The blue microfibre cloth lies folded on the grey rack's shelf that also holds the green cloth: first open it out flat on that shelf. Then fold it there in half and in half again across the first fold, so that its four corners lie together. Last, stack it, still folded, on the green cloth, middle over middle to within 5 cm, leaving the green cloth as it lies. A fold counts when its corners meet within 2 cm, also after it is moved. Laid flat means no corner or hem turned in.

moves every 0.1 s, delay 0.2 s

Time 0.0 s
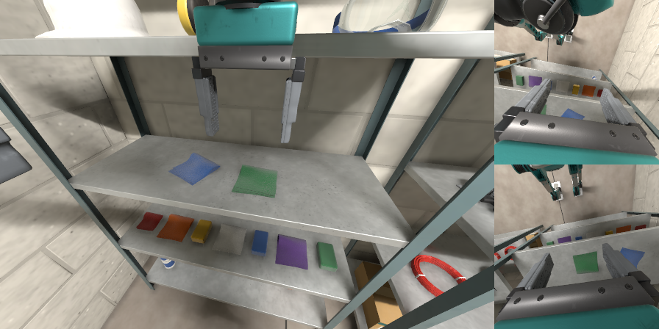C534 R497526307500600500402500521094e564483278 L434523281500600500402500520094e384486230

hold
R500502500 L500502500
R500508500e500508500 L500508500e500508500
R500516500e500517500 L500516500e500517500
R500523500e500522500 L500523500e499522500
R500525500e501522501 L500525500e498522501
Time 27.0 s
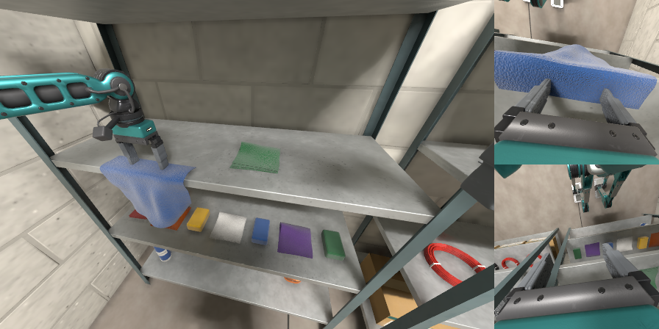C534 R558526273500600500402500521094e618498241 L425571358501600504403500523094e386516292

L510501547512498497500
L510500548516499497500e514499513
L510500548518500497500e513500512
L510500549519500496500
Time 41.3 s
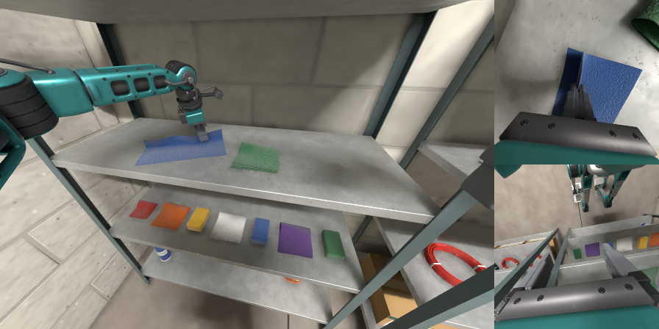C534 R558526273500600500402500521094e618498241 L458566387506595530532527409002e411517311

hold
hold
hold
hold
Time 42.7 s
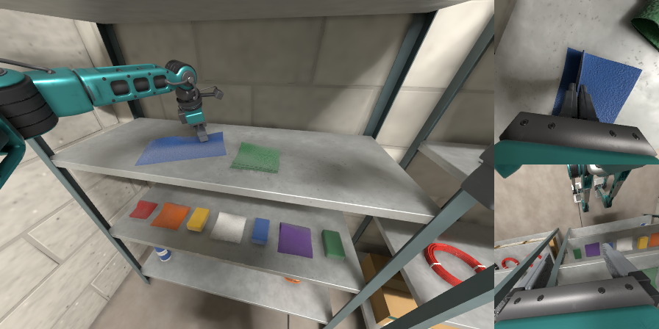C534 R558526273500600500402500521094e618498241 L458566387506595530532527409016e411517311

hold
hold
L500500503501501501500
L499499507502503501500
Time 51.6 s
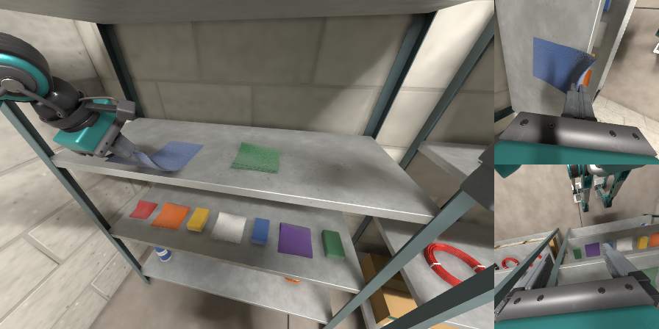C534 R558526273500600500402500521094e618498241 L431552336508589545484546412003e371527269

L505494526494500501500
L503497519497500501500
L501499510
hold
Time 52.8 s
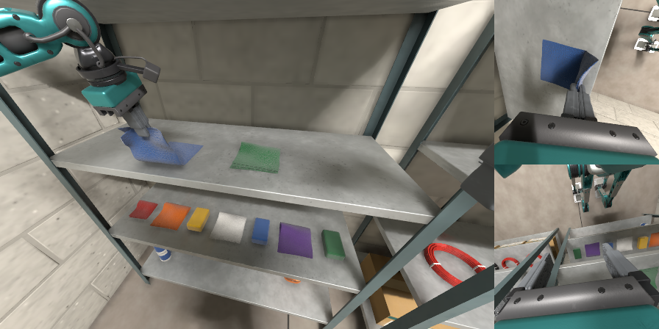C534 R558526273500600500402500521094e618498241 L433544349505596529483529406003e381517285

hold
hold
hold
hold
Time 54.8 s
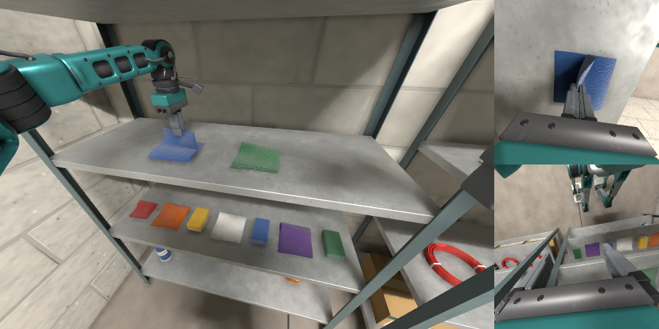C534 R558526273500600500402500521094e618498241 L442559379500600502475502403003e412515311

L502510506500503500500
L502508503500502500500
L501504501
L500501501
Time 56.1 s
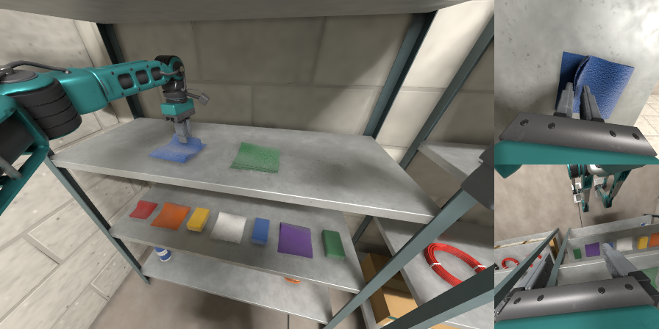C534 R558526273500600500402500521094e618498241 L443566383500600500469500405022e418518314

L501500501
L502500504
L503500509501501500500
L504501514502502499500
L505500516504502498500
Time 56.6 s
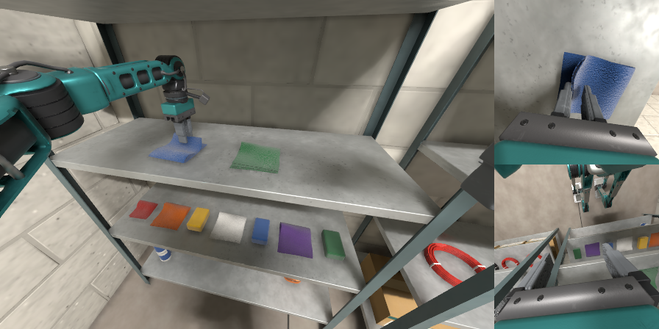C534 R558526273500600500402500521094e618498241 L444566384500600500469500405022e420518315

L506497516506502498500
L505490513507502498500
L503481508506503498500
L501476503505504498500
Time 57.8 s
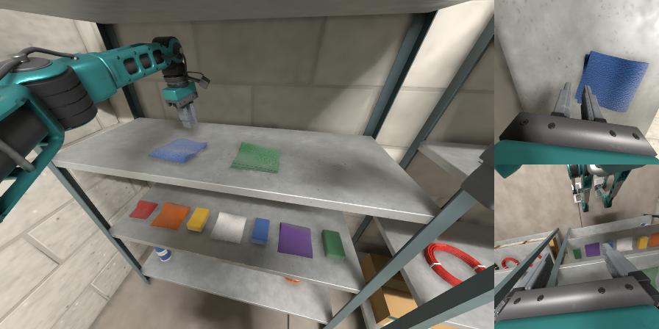C534 R558526273500600500402500521094e618498241 L447555392505599513461514409022e425515316

L497500490502516502540
L496501485503525504540
L495501482503530505533
L495501481503531505500
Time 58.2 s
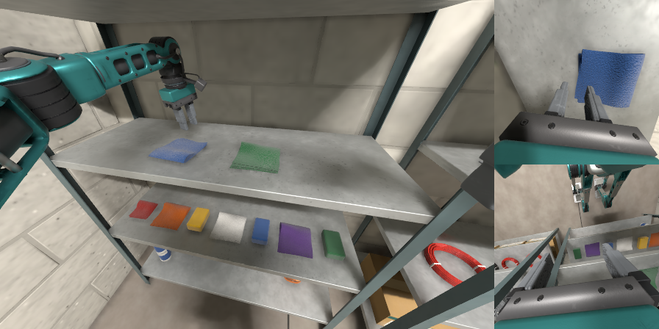C534 R558526273500600500402500521094e618498241 L446556388505599515440515421042e416515313

L495502481503531505500
L495502481503531505500
L495501481503531505500e478498486
L495501480503531505500e479499486
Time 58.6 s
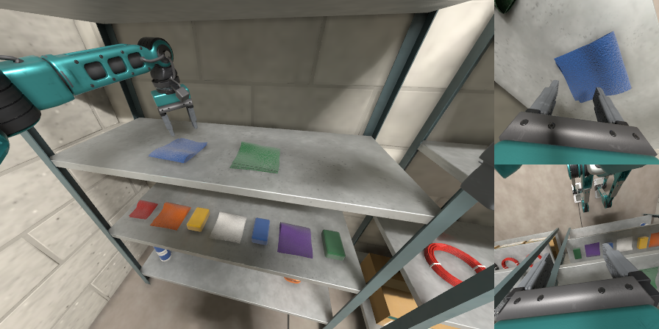C534 R558526273500600500402500521094e618498241 L444556381504598518412512454066e407515309

L495501480503531505500
L495502481503531505500
L495503482503530505500
L496506483502526504500
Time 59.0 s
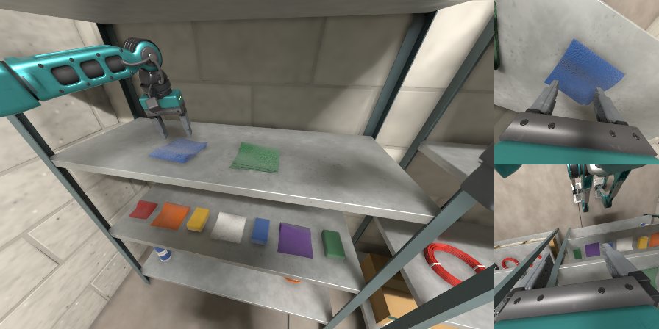C534 R558526273500600500402500521094e618498241 L442557372506598521400506500066e397516302

L496510487501519503500
L497515492501509502500
L500518498
L502517504499500500500
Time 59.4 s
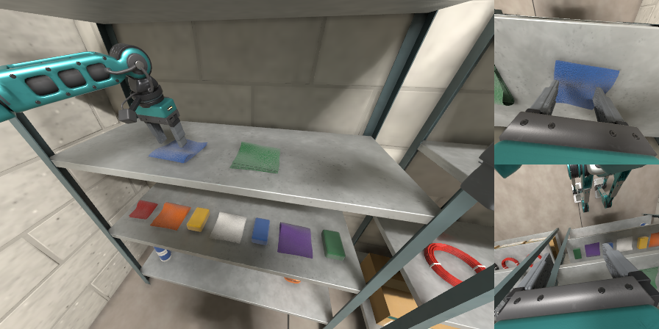C534 R558526273500600500402500521094e618498241 L440560366507597522406500534066e391518297

L503513508
L503510509500500500500
L503508509
L503507508
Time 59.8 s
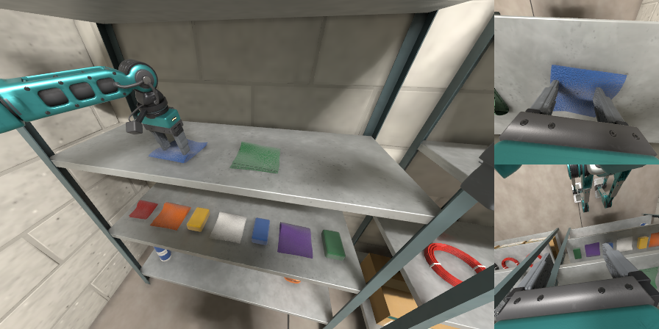C534 R558526273500600500402500521094e618498241 L441567367507598521406500535066e391521298

L503506507
L502505504500499500500
L501504501499495500500
L500504497497486500500
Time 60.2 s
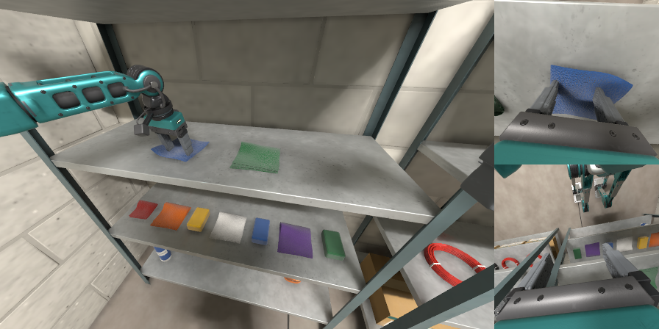C534 R558526273500600500402500521094e618498241 L442569371507597522406499535066e393522301

L500505493495478500500e503494501
L500505490494472500500e504494502
L500505489494469500500
L500505488493468499500
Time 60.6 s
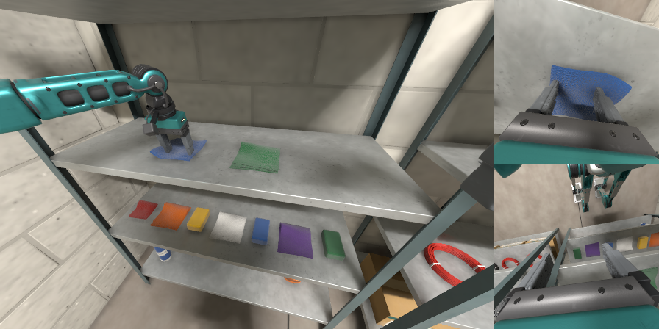C534 R558526273500600500402500521094e618498241 L442569369502598518401500511066e395520301

L501505487493468498500
L502505486494468498500
L504505485494467497500
L504505486494467497500
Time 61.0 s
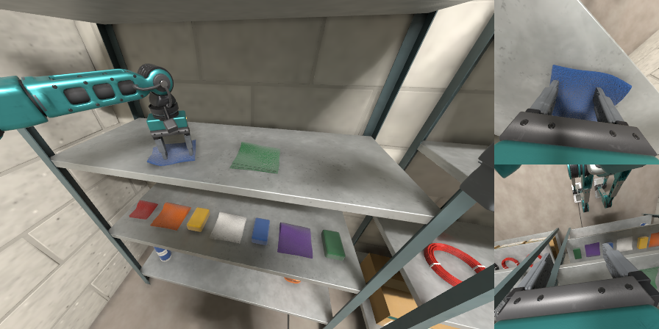C534 R558526273500600500402500521094e618499241 L443570363497600508409501458066e397519303

L503505487495468497500
L503505489497468498500
L502505491499467499500e497497497
L502505493500467499500
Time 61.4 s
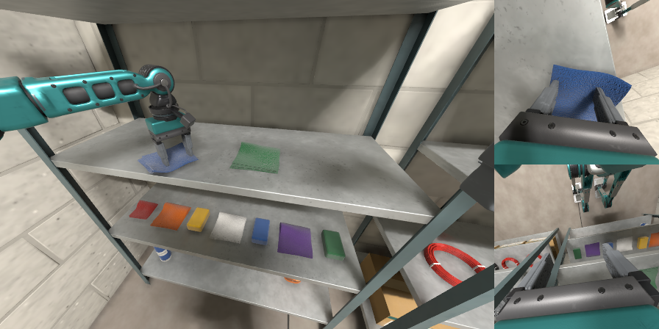C534 R558526273500600500402500521094e618499241 L444570359499600501434500424066e396519303

L502505494500470499500
L501505495499478500500
L500503497499486500500
L500499498500493500500
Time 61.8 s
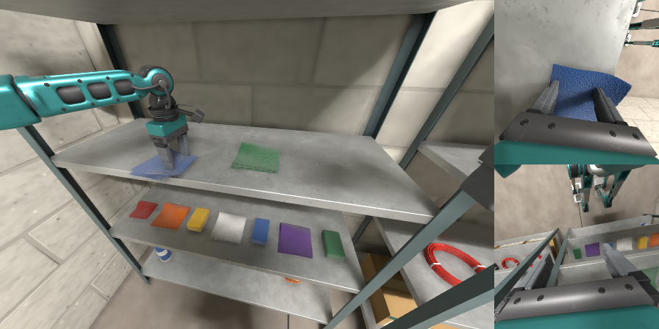C534 R558526273500600500402500521094e618499241 L445570356500600501477500403066e395518302

L499493498
L498485496502500500500
L494482491505500499500
L487486481510501498500
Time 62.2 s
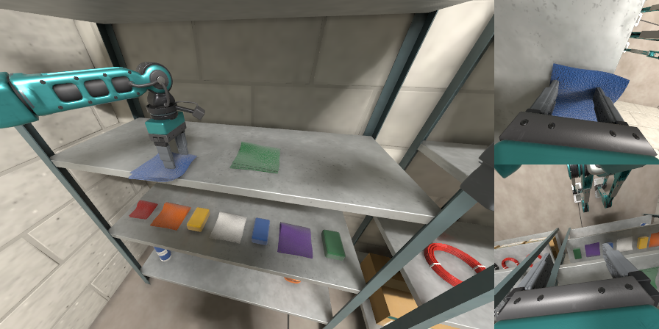C534 R558526273500600500402500521094e618498241 L445566354500600501483501402066e394517300

L482491473514501497500
L480493468516501497500
L480497469518502497500
L482504476520502496500
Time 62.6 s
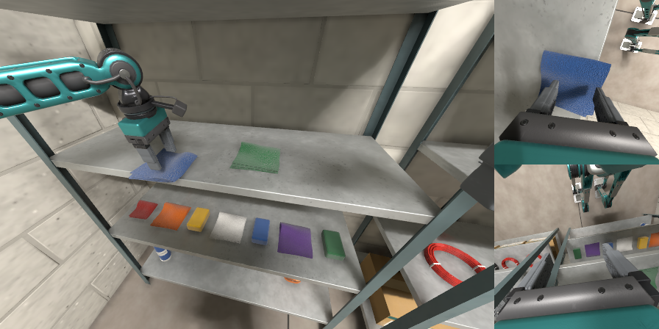C534 R558526273500600500402500521094e618498241 L439562345503598518482518403066e384519291

L486511484522501495500
L490518493524500495500
L494519501525500495500
L499514508522500495500
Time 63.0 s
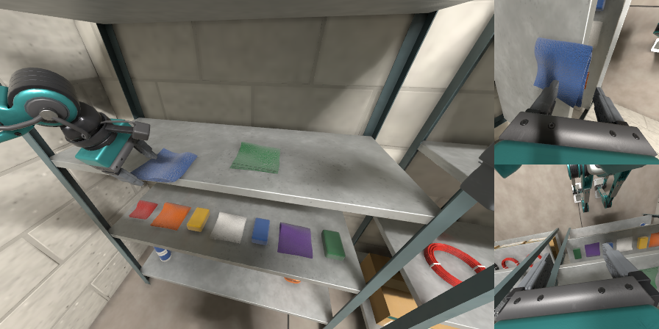C534 R558526273500600500402500521094e618498241 L431566336510584553483554418066e369532262

L502508512516500496500
L502505512511500498500
L502503508508501499500
hold
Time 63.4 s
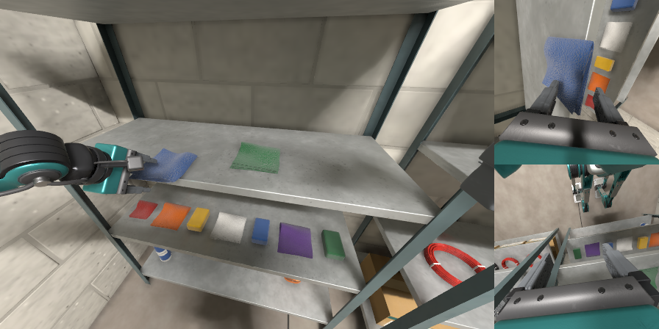C534 R558526273500600500402500521094e618498241 L431570340515567573486575435066e367535252

L500500501
hold
hold
L500499502506499499500e500507494
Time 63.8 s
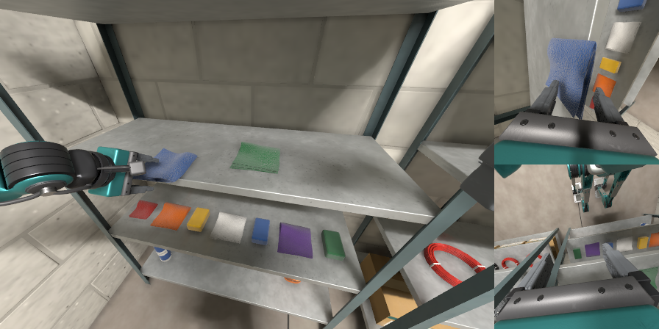C534 R558526273500600500402500521094e618498241 L432571341516564575486577437066e367536252

L501498503510500497500
L501498502507500498500
hold
L500500500501500500500
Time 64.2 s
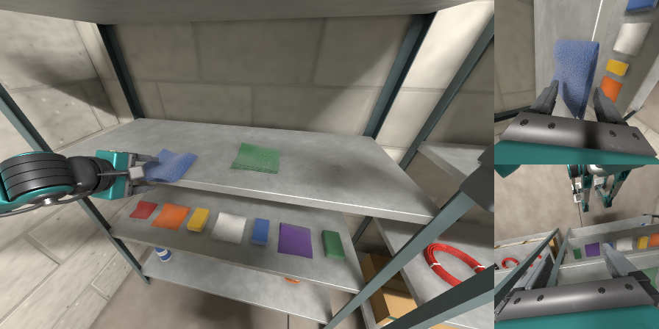C534 R558526273500600500402500521094e619499241 L432570342517556581488583445066e367538249

hold
hold
L500500500500500500460
L500500500500500500460
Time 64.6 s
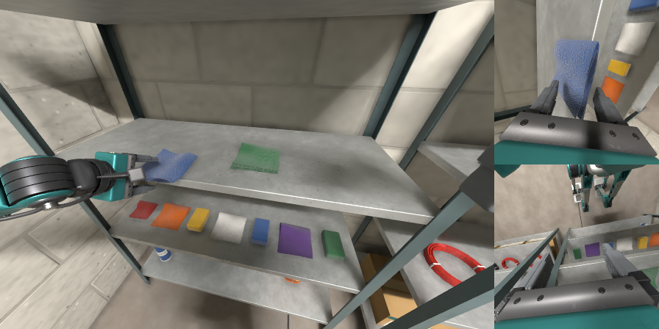C534 R558526273500600500402500521094e618499241 L432570342517555582489583446066e367538249

L500500500500500500460
L500500500500500500460
L500500501500500500460
hold
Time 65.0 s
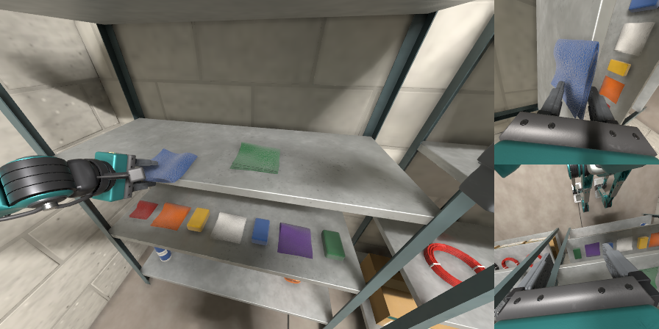C534 R558526273500600500402500521094e618499241 L432570342517555582489583446041e367538249

L500500500
hold
hold
L500502499499500500500
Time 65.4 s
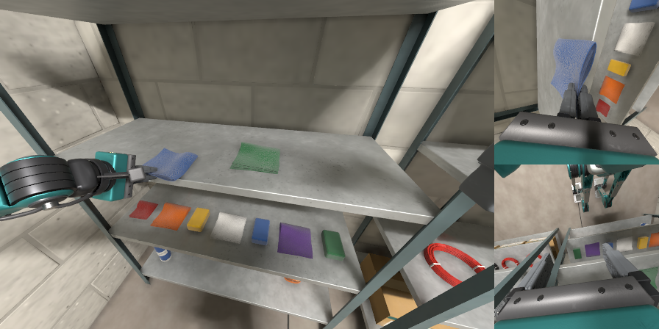C534 R558526273500600500402500521094e618499241 L432570342517555582489583446008e367538249

L500501500
L500498500497500500500
L500494499495500501500
L500488499494500501500
L500483499494500501500
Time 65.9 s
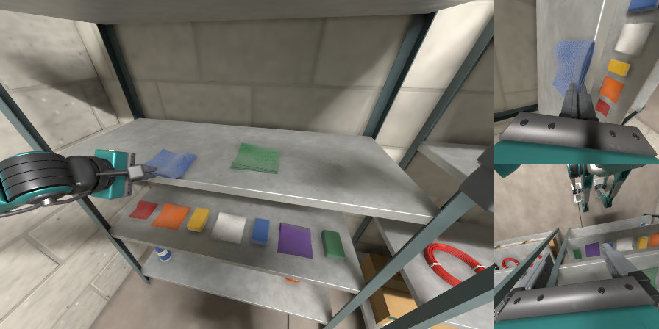C534 R558526273500600500402500521094e618499241 L432568342516558580488582443006e367538250

L503474500
L506466501500500500500
L507462501503500500500
L509461502505500499500
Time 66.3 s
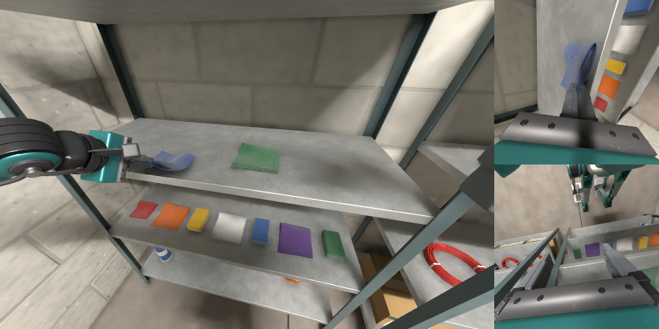C534 R558526273500600500402500521094e618499241 L433559342516562577487578439005e368536253

L517465507505500499500
L526472513504500499500
L535479520503500499500
L541484523503500500500
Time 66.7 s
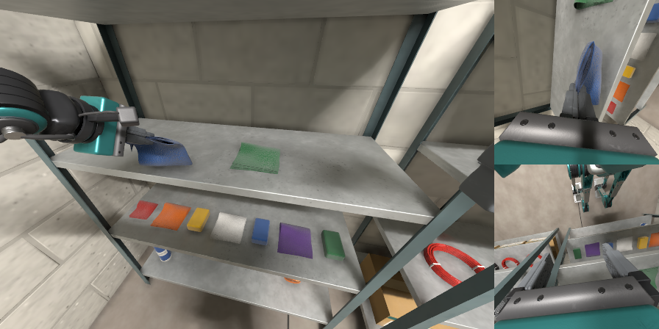C534 R558526273500600500402500521094e619499241 L439544344517557580488582444005e369532261

L544487524503500500500
L545488524503501499500
L544492524e534477539
L545496523500501500500
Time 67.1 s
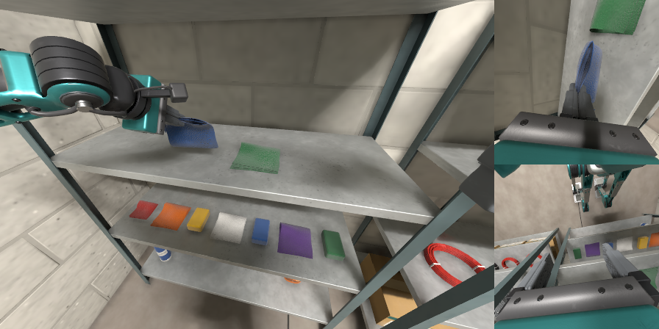C534 R558526273500600500402500521094e618499241 L457537354517554582488584447005e378521282

L546498523
L546500522499500500500
L546501522499500500500
L546500523499501500500
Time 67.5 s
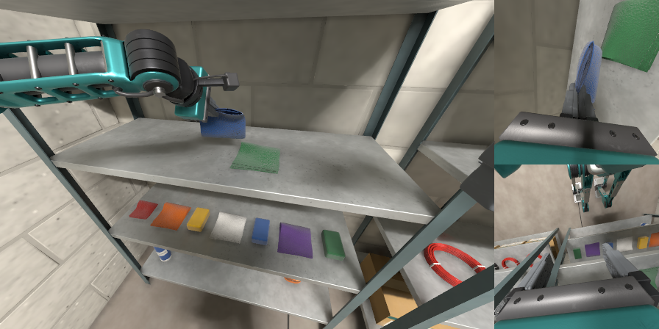C534 R558526273500600500402500521094e618498241 L477535365517554582488584447005e395512299

L546500523499501500500e545492520
L544500522499501500500
L536501517
L525501513499500500500
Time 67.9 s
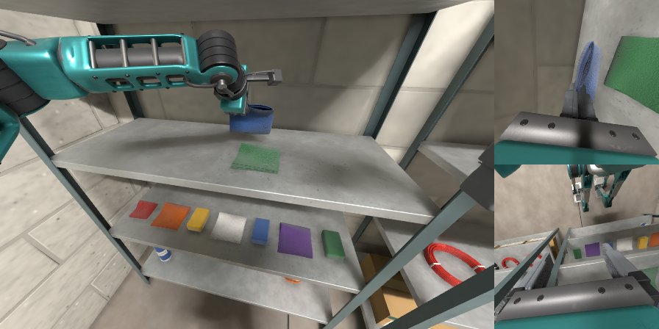C534 R558526273500600500402500521094e618499241 L498535375518556581488583445005e415508310

L512500507
hold
L500500500
hold
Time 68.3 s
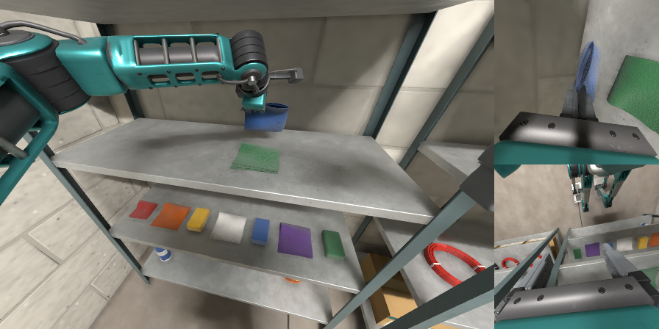C534 R558526273500600500402500521094e618499241 L507535380518557580488582444005e427508314

hold
hold
hold
hold
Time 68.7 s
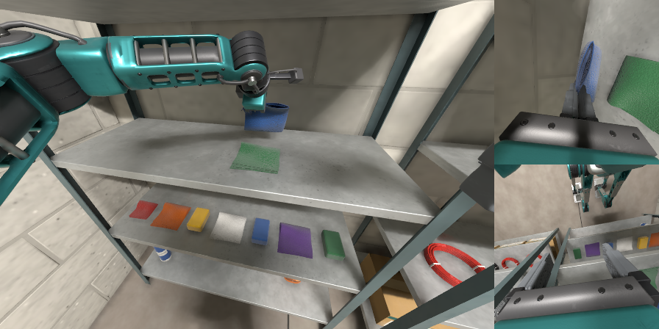C534 R558526273500600500402500521094e618499241 L507535380518557580488582444005e427508314

hold
hold
hold
hold
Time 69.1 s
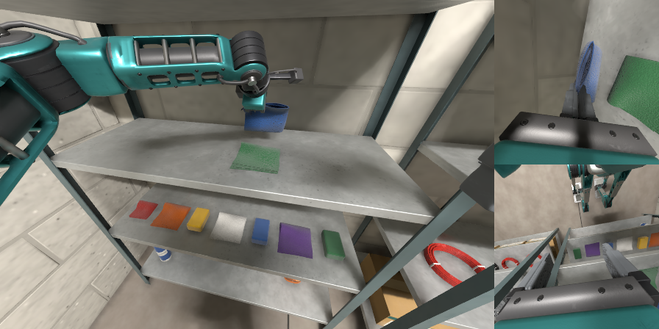C534 R558526273500600500402500521094e618499241 L507535380518557580488582444005e427508314

hold
hold
hold
L499505497
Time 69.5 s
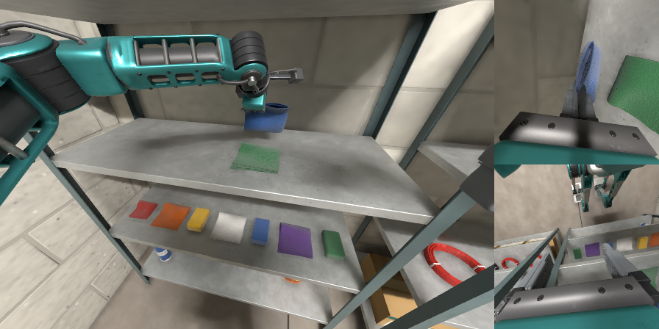C534 R558526273500600500402500521094e618499241 L507535380518557580488582444005e427508314

L498511492
L496517485
L495520478
L494521475
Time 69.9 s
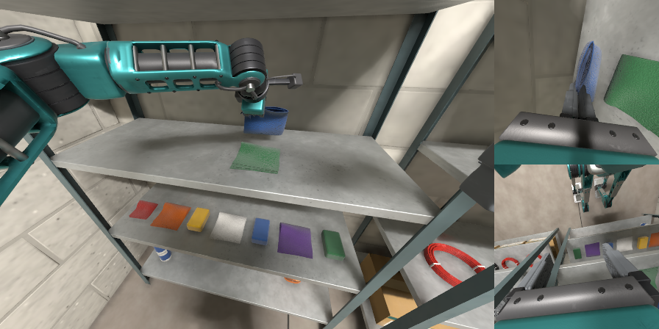C534 R558526273500600500402500521094e618499241 L507539377518557580488582444005e426509314

L494521474
L494522474
L494523476
L495524479
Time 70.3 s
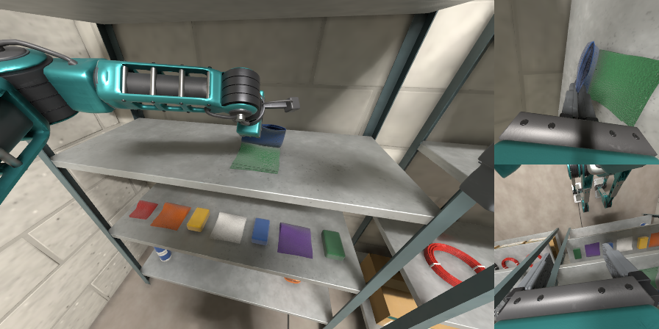C534 R558526273500600500402500521094e618499241 L504548366518557580488582444005e422512314

L496524481e498506501
L496522484
L497519487
L498516491
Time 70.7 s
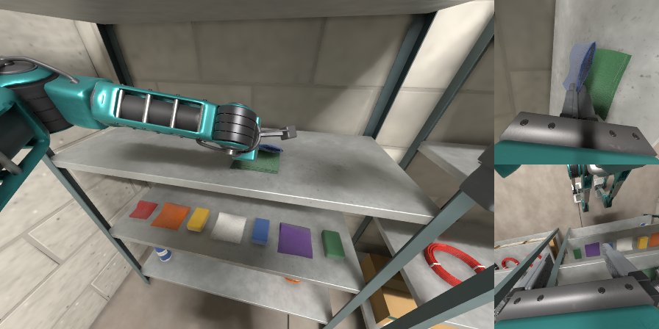C534 R558526273500600500402500521094e618499241 L502558357518557580488582444005e420515314

L499511494
L499506497
hold
L500500500
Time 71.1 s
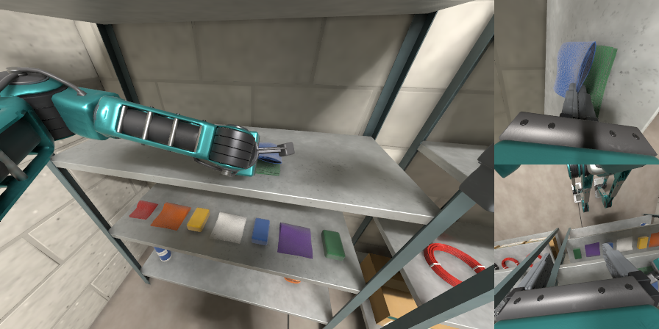C534 R558526273500600500402500521094e618499241 L501565353518557580488582444005e420519315

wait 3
L500501500500500500518
hold
hold
L500500500
